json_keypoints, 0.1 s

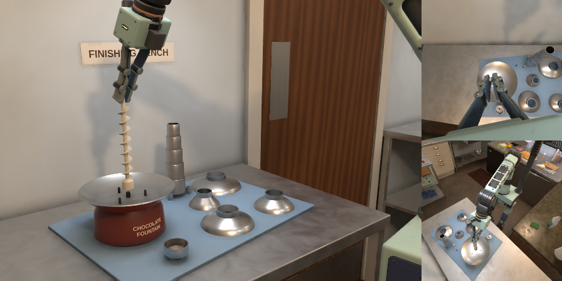R 672 187 342, 45 8 -89, 16 -99 0, 8. Base. Camera -83 669 444, 69 -69 -24, -71 -71 -1
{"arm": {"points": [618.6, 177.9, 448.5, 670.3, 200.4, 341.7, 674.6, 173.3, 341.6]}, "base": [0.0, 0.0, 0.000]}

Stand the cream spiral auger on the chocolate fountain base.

{"arm": {"points": [620.0, 177.9, 445.5, 672.3, 196.7, 338.7, 675.5, 177.0, 338.6]}, "base": [-0.2, -0.2, 0.000]}
